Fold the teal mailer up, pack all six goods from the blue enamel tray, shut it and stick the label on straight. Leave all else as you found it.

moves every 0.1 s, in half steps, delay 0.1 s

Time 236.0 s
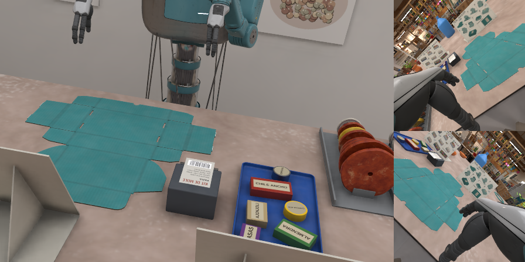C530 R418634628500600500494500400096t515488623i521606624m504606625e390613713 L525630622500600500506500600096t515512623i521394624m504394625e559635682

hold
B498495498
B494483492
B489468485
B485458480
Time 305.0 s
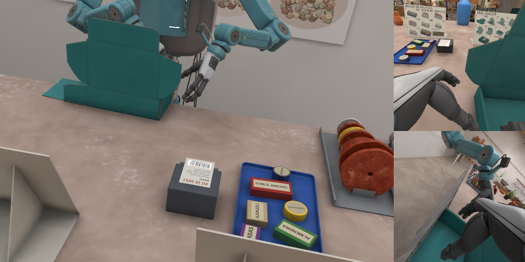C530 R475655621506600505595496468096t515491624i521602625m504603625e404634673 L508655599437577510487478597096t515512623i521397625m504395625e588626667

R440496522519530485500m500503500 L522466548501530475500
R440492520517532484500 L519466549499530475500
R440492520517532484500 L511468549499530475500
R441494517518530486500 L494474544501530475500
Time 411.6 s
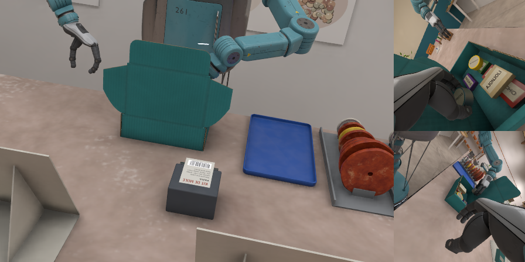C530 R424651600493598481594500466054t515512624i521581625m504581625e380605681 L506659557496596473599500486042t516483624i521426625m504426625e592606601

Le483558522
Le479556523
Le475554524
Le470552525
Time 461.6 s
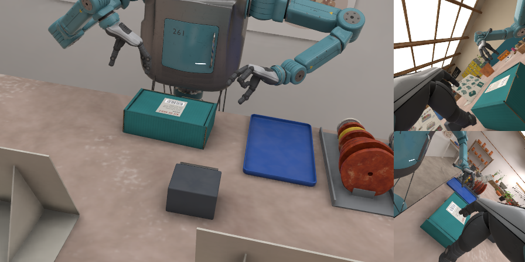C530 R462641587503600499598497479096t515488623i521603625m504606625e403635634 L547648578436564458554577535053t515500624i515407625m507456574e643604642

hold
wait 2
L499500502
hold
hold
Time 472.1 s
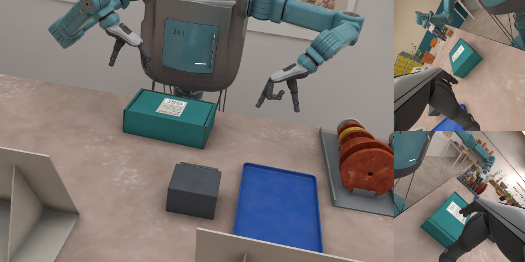C530 R463641587502600499598498479096t515488623i521604625m504606625e403635634 L576648559499598478600500496071t515512623i515396624m507457574e636601626

hold
hold
hold
hold
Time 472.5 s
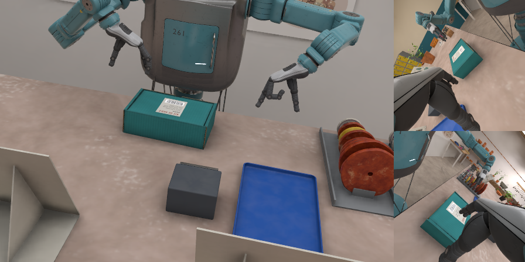C530 R463641587502600499598498479096t515488623i521604625m504606625e403635634 L576648559499598479600500496071t515512623i515396624m507457574e636601626

hold
hold
hold
hold
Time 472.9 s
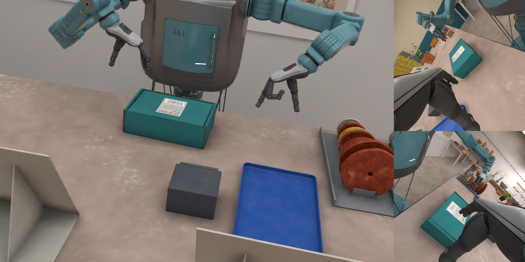C530 R463641587502600499598498479096t515488623i521604625m504606625e403635634 L576648559499598479600500496071t515512623i515396624m507457574e636601626

hold
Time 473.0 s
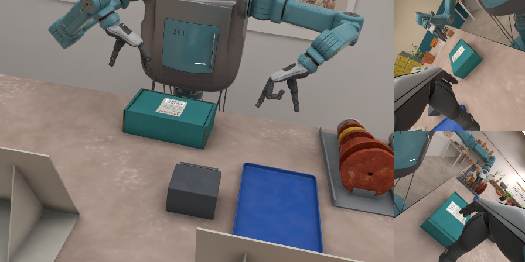C530 R463641587502600499598498479096t515488623i521604625m504606625e403635634 L576648559499598479600500496071t515512623i515396624m507457574e636601626

hold
hold
hold
hold
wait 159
done
